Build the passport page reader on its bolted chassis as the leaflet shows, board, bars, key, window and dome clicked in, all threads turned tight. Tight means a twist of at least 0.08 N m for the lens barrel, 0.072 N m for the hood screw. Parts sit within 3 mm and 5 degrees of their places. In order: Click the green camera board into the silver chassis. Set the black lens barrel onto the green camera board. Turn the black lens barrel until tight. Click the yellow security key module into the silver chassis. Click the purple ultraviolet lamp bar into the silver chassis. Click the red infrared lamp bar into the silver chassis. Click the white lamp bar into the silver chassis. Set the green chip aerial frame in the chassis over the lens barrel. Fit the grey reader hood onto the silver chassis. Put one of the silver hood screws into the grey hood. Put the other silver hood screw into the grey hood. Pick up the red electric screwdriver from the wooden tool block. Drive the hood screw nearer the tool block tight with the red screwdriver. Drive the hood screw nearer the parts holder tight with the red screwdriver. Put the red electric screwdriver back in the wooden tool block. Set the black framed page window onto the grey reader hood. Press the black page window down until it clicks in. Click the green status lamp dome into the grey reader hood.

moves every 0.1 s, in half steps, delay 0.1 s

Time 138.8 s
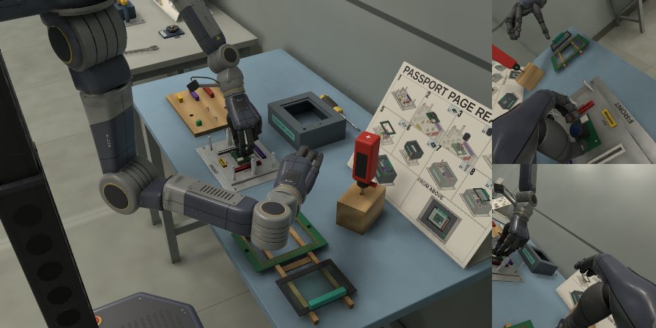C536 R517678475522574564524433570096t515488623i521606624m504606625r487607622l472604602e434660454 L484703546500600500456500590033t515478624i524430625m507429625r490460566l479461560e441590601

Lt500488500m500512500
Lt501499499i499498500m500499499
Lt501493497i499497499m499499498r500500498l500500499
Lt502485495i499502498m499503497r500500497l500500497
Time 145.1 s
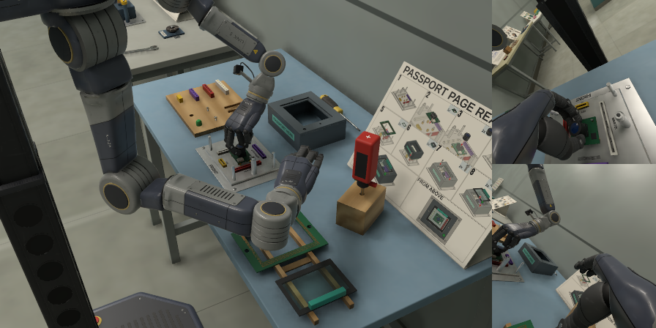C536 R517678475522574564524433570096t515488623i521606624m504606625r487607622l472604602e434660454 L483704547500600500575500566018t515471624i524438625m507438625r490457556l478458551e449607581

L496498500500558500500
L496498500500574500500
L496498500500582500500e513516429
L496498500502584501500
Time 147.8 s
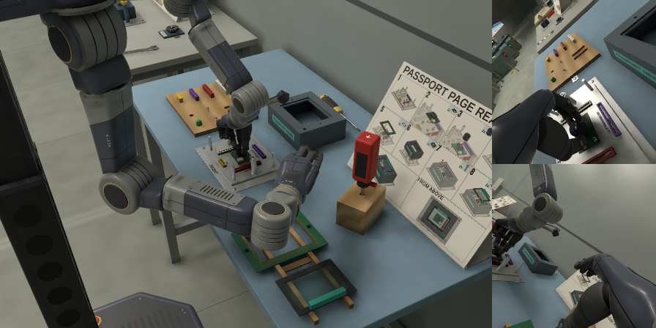C536 R517678475522574564524433570096t515488623i521606624m504606625r487607622l472604602e434660454 L483703547500600500544500410025t516474624i524434625m507434625r490457556l478458551e455603563

Lm500495500r500501504l500501503
Lr500502507l500502506
hold
L497498501501496498500r500499503l500500503
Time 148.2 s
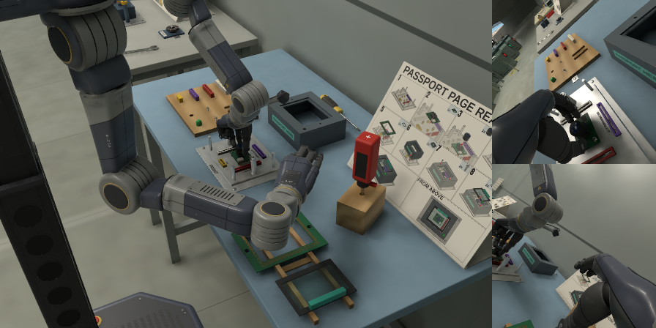C536 R517678475522574564524433570096t515488623i521606624m504606625r487607622l472604602e434660454 L483703547500600500544500410035t516478624i524428625m507429625r490459562l478460556e455603563

L497498501501480498500r500500502l501500502
L497500501498458499500r500500502
L497500501498432499500t499500500
L496498502500412500500r500501501l500500501
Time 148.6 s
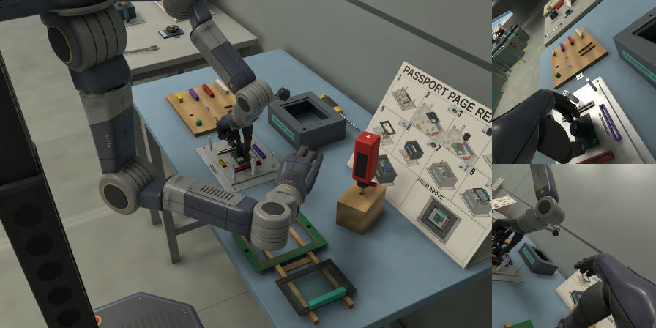C536 R517678475522574564524433570096t515488623i521606624m504606625r487607622l472604602e434660454 L483703547500600500563500423035t515478624i524428625m507428625r490459565l479461559e454606563

L496500500500404500500
L496500500498402499500
L496498502498402499500
L496498502500402500500
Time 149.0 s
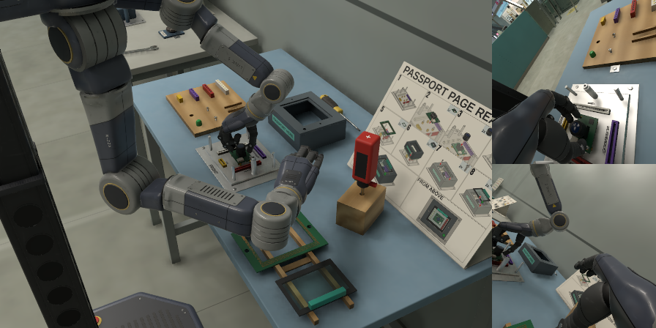C536 R517678475522574564524433570096t515488623i521606624m504606625r487607622l472604602e434660454 L483703546500600500599500484035t515478624i524428625m507428625r490460566l479461560e451612566

L497500501500402500500
L497500501498402499500
L496498502498402499500
L496498502499402497500
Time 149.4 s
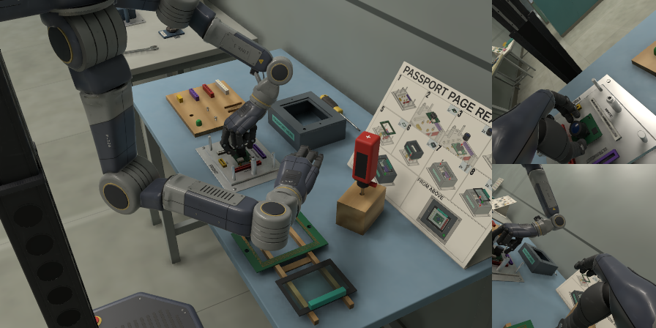C536 R517678475522574564524433570096t515488623i521606624m504606625r487607622l472604602e434660454 L483704547500600500583500555035t515478624i524428625m507428625r490460566l479461560e445614582

L497498501501402498500
L497498498498402499500
L496498500498402499500
L496498500499402497500
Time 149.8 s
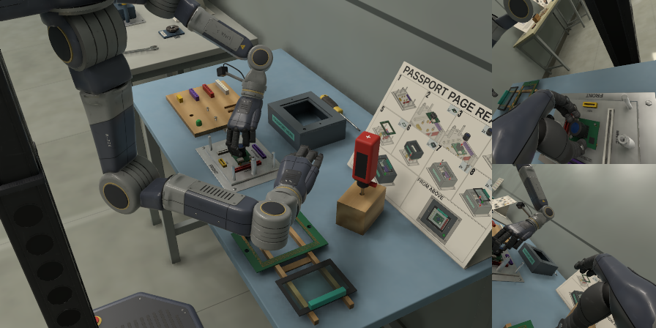C536 R517678475522574564524433570096t515488623i521606624m504606625r487607622l472604602e434660454 L483703547500600500524500597035t515478624i524428625m507428625r490460566l479461560e431616602

L497500501501404498500
L498500499500408500500
L497498498498424499500
L497498498499442497500
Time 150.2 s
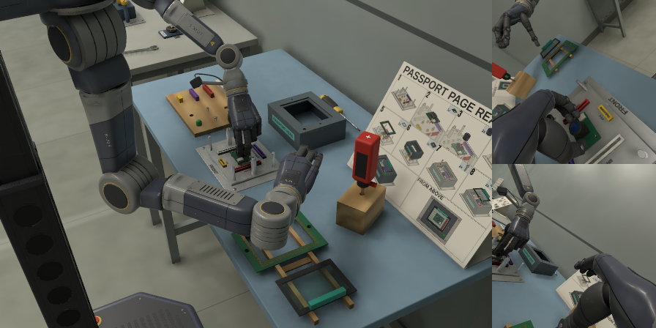C536 R516678475522574564524433570096t515488623i521606624m504606625r487607622l472604602e434660454 L483704547499600501456499590035t515478624i524428625m507428625r490460566l479461560e424609612

L498498499498466499500
hold
hold
hold
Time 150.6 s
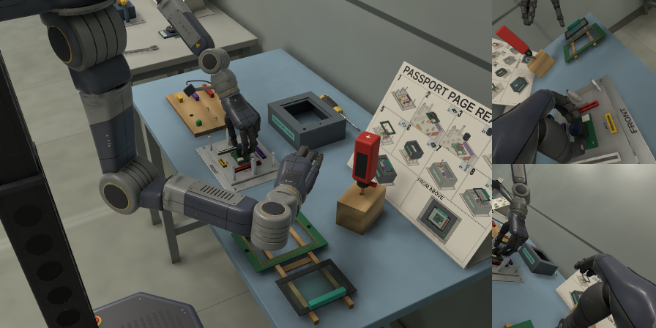C536 R517678475522574564524433570096t515488623i521606624m504606625r487607622l472604602e434660454 L483703547500600500438500578035t515478624i524428625m507428625r490460566l479461560e427603612

Lt500493500i500508500m500507500
Lt500488500i500512500m500512500
Lt500489500i500512500m500512500
Lt500499500i499506500m500502500
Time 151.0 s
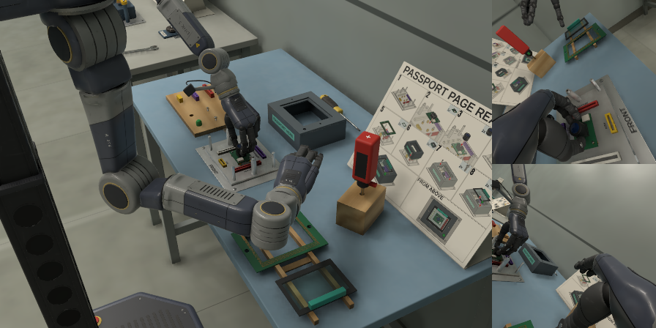C536 R517678475522574564524433570096t515488623i521606624m504606625r487607622l472604602e434660454 L483703547500600500438500579020t515472625i524437626m507436626r490460566l479461560e427603612

Lt501494498i499503499m499503498
Lt502485495i498506497m499506496r500500497l500500497
Lt502480494i498508497m499509496l501500497
Lr500500497
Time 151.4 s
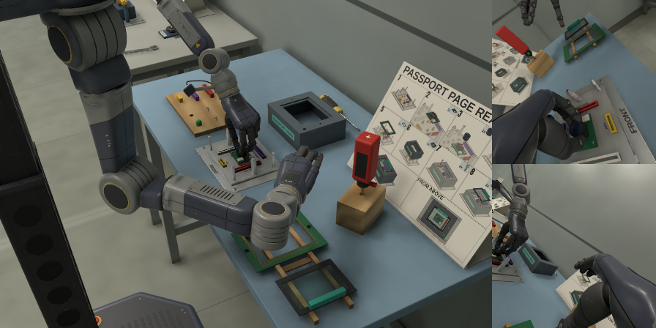C536 R517678475522574564524433570096t515488623i521606624m504606625r487607622l472604602e434660454 L483703547500600500438500579018t515471624i524438626m506437625r490460564l479461557e427603612

L498498499501508498500t502481494i499510497m500509497r500500497l501499498
L498500499503528499500l500500498
L498500499502550501500r500500497l500500498
L497498501499572502500t501479493m500510496r500500497l500500498
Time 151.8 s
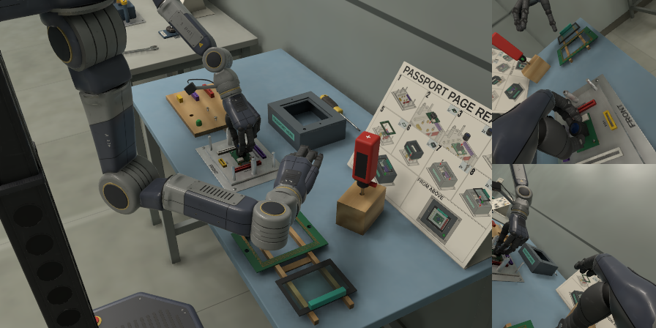C536 R516678475522574564524433570096t515488623i521606624m504606625r487607622l472604602e434660454 L483703547500600501455499589018t515471624i525438626m506437625r490460561l479460555e423611611

L497500501500586500500i497510497l500499498
L497500498500594500500i497511496r500499498l500499498
L497500498500596500500l500499498
L497500498500598500500
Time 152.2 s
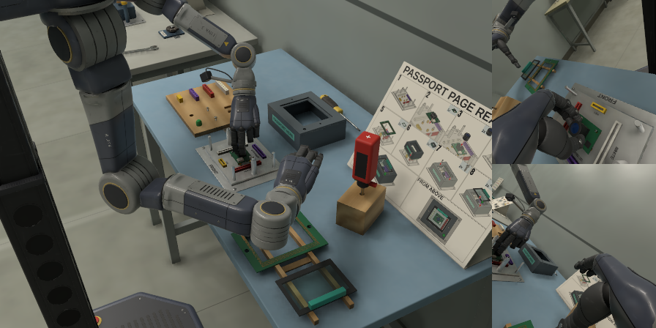C536 R517678475522574564524433570096t515488623i521606624m504606625r487607622l472604602e434660454 L483703547500600500521500598018t515471624i524438625m507437625r490459558l479459552e432616601

L497500498500598500500r499499499l500499499
L497500498502598501500
L497500498502598501500
L496498500502600501500r500499499
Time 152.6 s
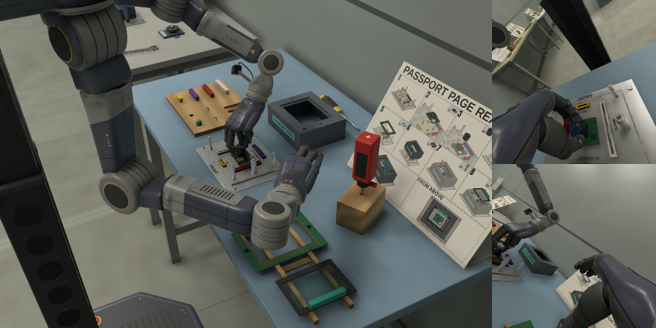C536 R517678475522574564524433570096t515488623i521606624m504606625r487607622l472604602e434660454 L483704547500600500581500559018t515471624i524438625m507438625r490459557l478458551e446615581

L496498500503600499500
L497498498501598498500
L497498498501598498500
L496498500503598499500
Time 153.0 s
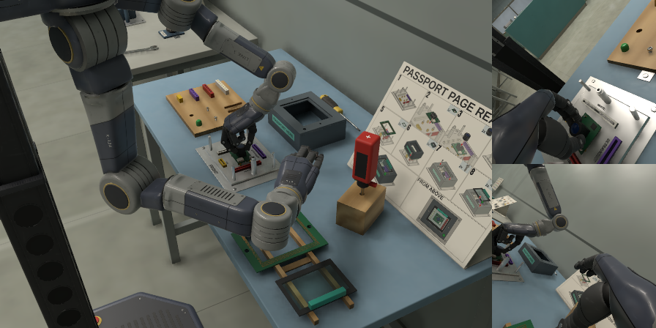C536 R517678475522574564524433570096t515488623i521606624m504606625r487607622l472604602e434660454 L483704547500600499599500490018t516471624i524438625m507438625r490458556l478458551e451613566

L496498500503600499500
L498498499502600501500
L497500501500598500500
L497498501501598498500
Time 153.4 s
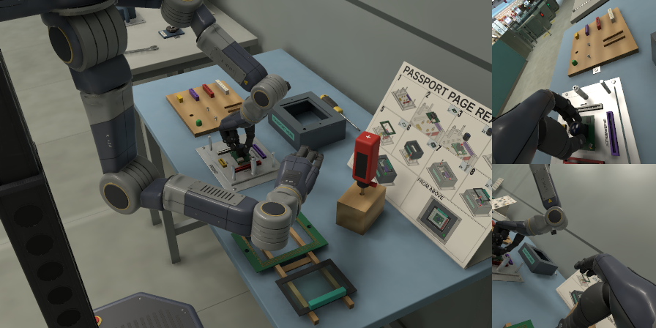C536 R517678475522574564524433570096t515488623i521606624m504606625r487607622l472604602e434660454 L483704547500600500567500426018t516471624i524438625m507438625r490458556l478458551e453607563

L496498500501594498500e507472511
L497500501500576500500t499478493i499510497r500499499e503484515
L497498501500552500500
L496498500501526498500
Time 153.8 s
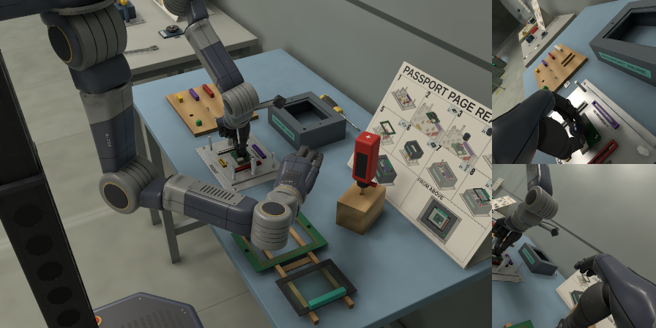C536 R517678475522574564524433570096t515488623i521606624m504606625r487607622l472604602e434659454 L483704547499600500518500402018t516470624i525438626m507437625r490457556l478458551e454602566

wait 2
Lt499486496i498507498m499507497
Lt500497499i500502499m500502499
Lt500501500i500499500m500499500
Lt500502500i500498500m500498500
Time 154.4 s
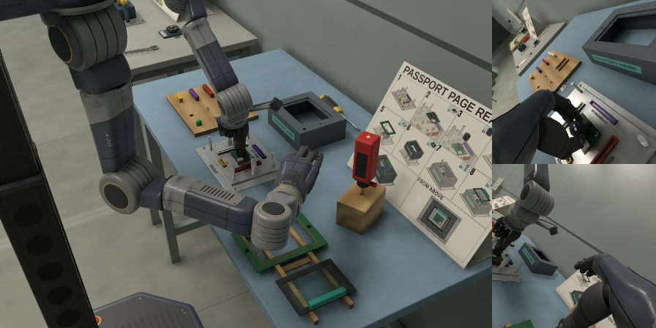C536 R517678475522574564524433570096t515488623i521606624m504606625r487607622l472604602e434659454 L483704547500600501515501401021t516472624i525436626m506436626r490457556l478458551e454602566

Lt499503500i500497500m500497500
Lt499505500i500494500m500494500r500500501l500500501
Lt499506500i499492500m500493500r500502504l501502503
Lt500504500i499495500r500501504l500501503
Lr500502506l500502505
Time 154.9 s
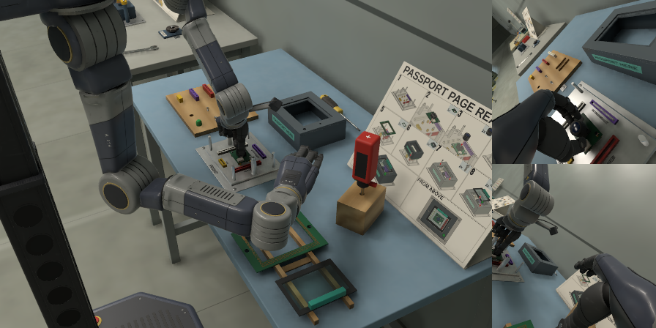C536 R517678475522574564524433570096t515488623i521606624m504606625r487607622l472604602e434659454 L483704547500600501515501401033t515478624i524429626m506429626r490459558l478459553e454602566

Ll500501503
L499500502498496499500r500500504l500500503
L497500501498482499500r500500502l501500502
L497498501500466500500r500500502
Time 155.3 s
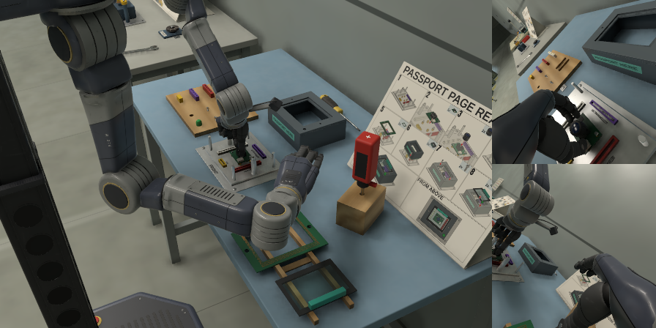C536 R517678475522574564524433570096t515488623i521606624m504606625r487607622l472604602e434659454 L483704547500600500517500402036t516479624i524428626m506428626r490459564l478460557e454603566

L497498501500448500500t499500500r500500502l501500501
L497500501500438500500l500500501
L497500501500446500500r500500501
L497498501500464500500
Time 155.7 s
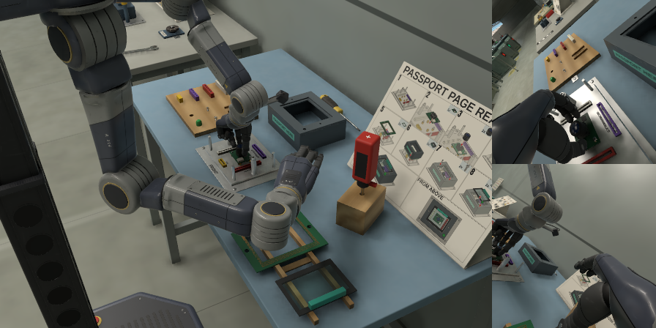C536 R517678475522574564524433570096t515488623i521606624m504606625r487607622l472604602e434659454 L483704547500600500554500416036t515479624i524428626m506428626r490460566l479461559e453607564

L497498501500482500500
hold
hold
Lt500498500i500503500m500502500
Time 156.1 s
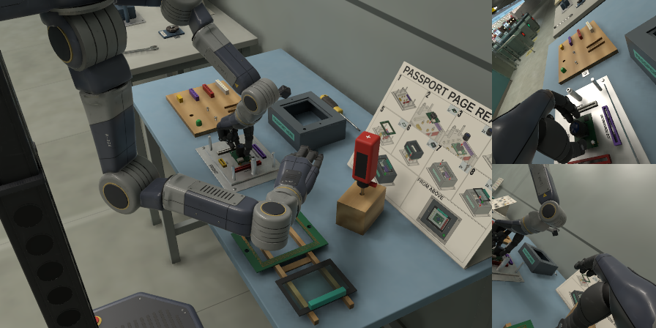C536 R517678475522574564524433570096t515488623i521606624m504606625r487607622l472604602e434659454 L483704547500600500564500423035t515479624i524428626m506428626r490460566l478461559e453608564

Lt500490500i500511500m500511500
Lt500488500i500513500m500513500
Lt500489500i500507500m500506500
Lt501499499i499503499m500501499
Lt501490496i498507497m500505497r500500498l500500499
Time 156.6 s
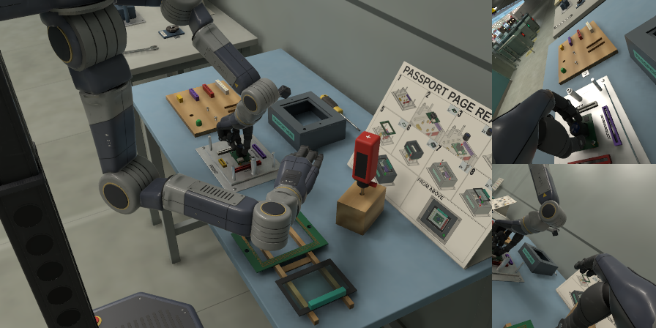C536 R517678475522574564524433570096t515488623i521606624m504606625r487607622l472604602e434659454 L483703547500600501563500423020t514472625i525437627m506437626r490460566l478461559e453608564

Lt502483494i498511496m499509496r500500497l501500497
Lt502478493i498513496m499511496r500500497
Lt503479493i498512496r500500497l501499497
Lt503479493i498512496r500500497
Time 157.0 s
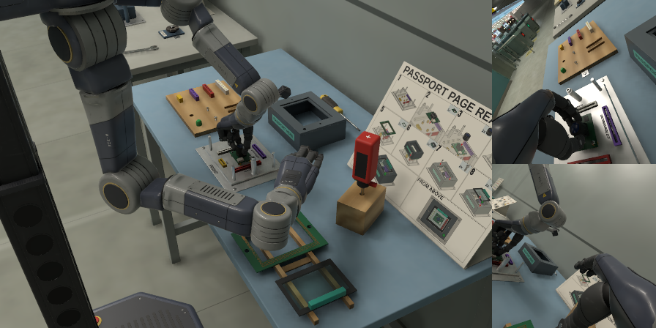C536 R517678475522574564524433570096t515488623i521606624m504606625r487607622l472604602e434659454 L483704547500600501563501423018t514471624i524438626m506438625r490460563l479460556e453608564

Lr500500497l500500498
L497498501498510499500r500500497l500500498
L497498501500526500500
L497498501500534500500r500499497l500499498
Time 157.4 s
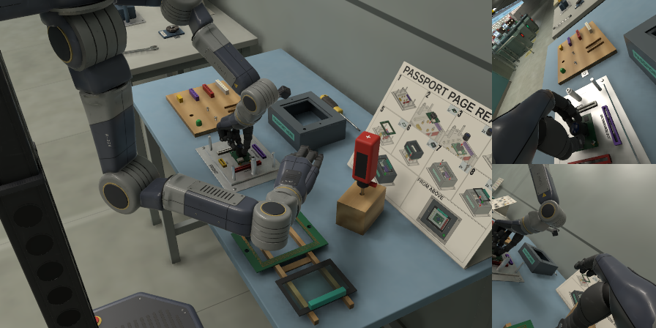C536 R517678475522574564524433570096t515488623i521606624m504606625r487607622l472604602e434659454 L483704547500600500559500419017t515471624i524438626m506439625r490460559l479460554e453607564

L499498502500536500500
L499498502500534500500
L499498502500534500500t499479493i498513496m500508496r499499499l500499499
L499498502498536499500
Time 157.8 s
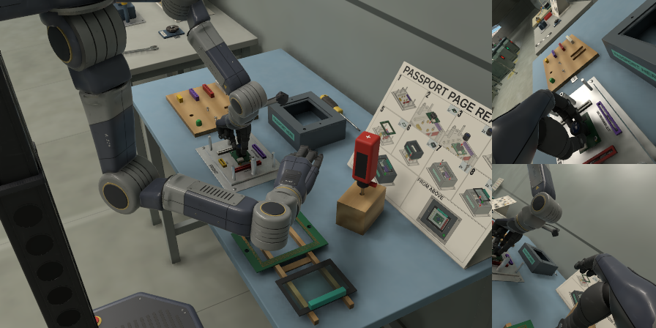C536 R517678475522574564524433570096t515488623i521606624m504606625r487607622l472604602e434659454 L483704547499600500536501407017t518471624i524437626m506440625r490459557l479459552e454604565

L499498502499536497500
L499498502501536498500t497479493r500499499e499494513
L500498500500536500500e496504519
L500498500500534500500
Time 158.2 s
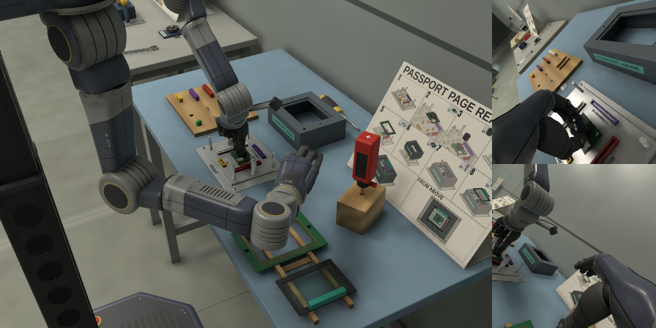C536 R517678475522574564524433570096t515488623i521606624m504606625r487607622l472604602e434660454 L483704547500600500510500400017t518471624i524437626m505440625r490458556l478458551e454603568

L500498500500536500500
L502498501500536500500t494480493m501507497r500499500e498498515
L502498501500536500500t492480493e493502528
L502498501499532497500
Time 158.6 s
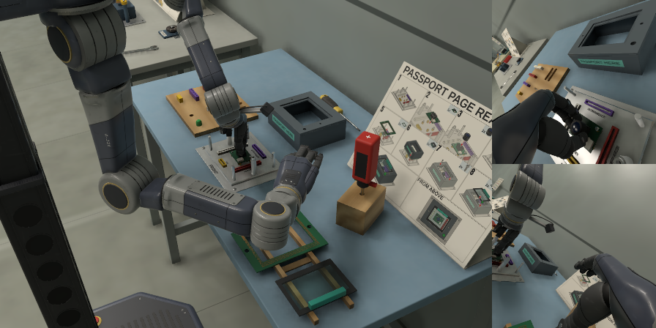C536 R516678475522574564524433570096t515488623i521606624m504606625r487607622l472604602e434660454 L483704547499600500484500401017t521470624i524437626m505440625r490457556l478458551e453602572

L501498498499524497500t489480492
L501498498500514500500
L501498498500508500500t487480492m501506497
hold
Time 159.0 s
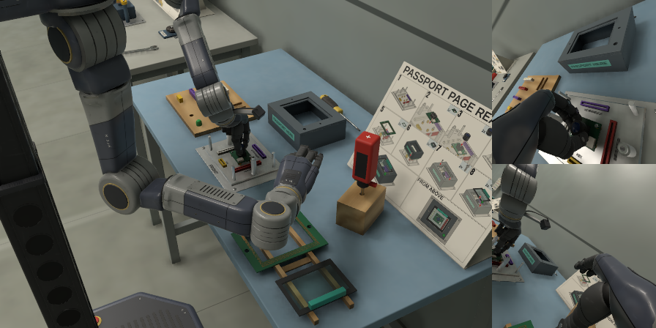C536 R517678475522574564524433570096t515488623i521606624m504606625r487607622l472604602e434660454 L483704547499600501471500404016t522470624i524437626m506440625r490457556l478458551e453601573

hold
Lt493483495i498512496m500505498
L503496499t494492498i499506498m500502499
Lt500501500i500499500m500499500
L501494498t500502500i500498500m500498500
L501494498499500497500t500503500i500497500m500497500
L500494500t500503500i500496500m500497500
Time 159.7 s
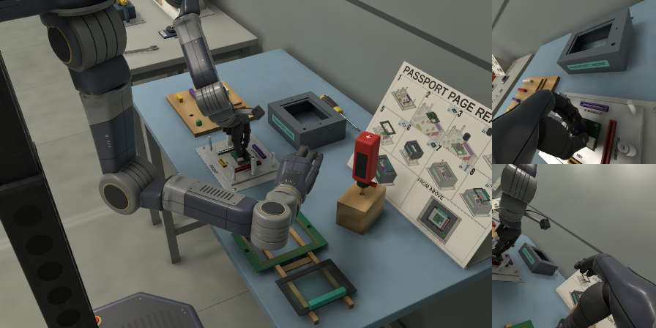C536 R517678475522574564524433570096t515488623i521606624m504606625r487607622l472604602e434660454 L483703547500600501469500405021t522472624i524435626m505438625r490457556l478458551e453601574

L497486501t498506500i500493500m501492500r500501502l500501501
L496474500t496503500i500495499m501492500r500500504l500502505
L496468500t495502500m501495500r500501504l500501503e499484513
L497468501t496500500i499500500r500503504l501502503
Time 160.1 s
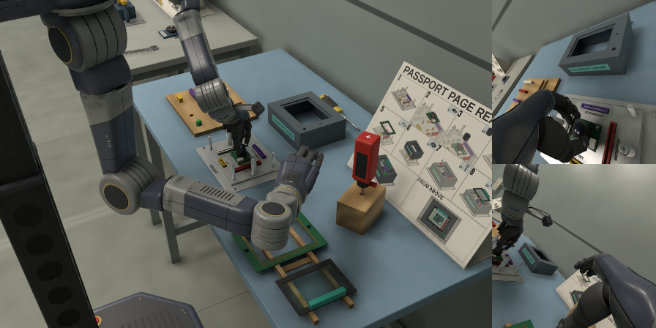C536 R517678475522574564524433570096t515488623i521606624m504606625r487607622l472604602e434660454 L483699547500600500469500405033t519477624i524429625m506429625r490457559l478460554e453598575

L496482502r500503504l501502503
L497494501
Lt499500500r500500502
Lr500500502l500500501
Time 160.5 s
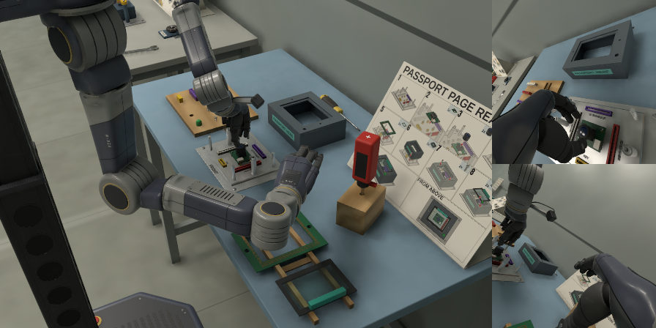C536 R517678475522574564524433570096t515488623i521606624m504606625r487607622l472604602e434660454 L483696547500600500470500405033t515477624i523429626m506429625r490460564l479462558e453597576

Ll500500501
hold
L494482506500496500500t500499500i500502500r500499501l500499501
L489456515500490500500t500494499i500505499m500503499r500499500
L479450532500476500500t500497500m500503500r500500501
L463470555500456500500t500496499r499500500
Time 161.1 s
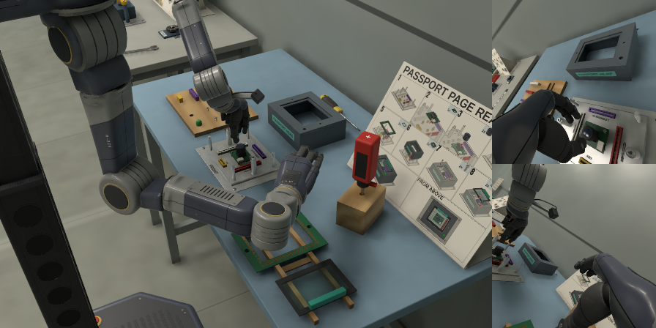C536 R517678475522574564524433570096t515488623i521606624m504606625r487607622l472604602e434660454 L482690549500600500475501403027t515474624i523432625m506431625r490460565l478461559e452592580

L455490569500444500500t501490498i500506499m500505499r500500498l501500498
L452500574500442500500t500499500i500500501m500501500r500499500l501500500
L452502574500442500500t500494499i500503500m500504499r500500499l500500499
L453504572500442500500t499505502i500497501m500499501r500500501l500500501
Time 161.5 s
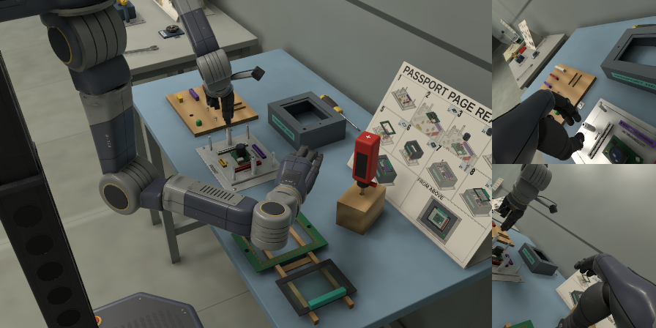C536 R517678475522574564524433570096t515488623i521606624m504606625r487607622l472604602e434660454 L473688563500600500516500401019t516469623i523435625m506434625r490460565l479461559e447593592

L452504571500442500500l500500501
L452504571500440500500i500497500r500500501
L453504572500440500500t500502500
L453504572500442500500e446510557
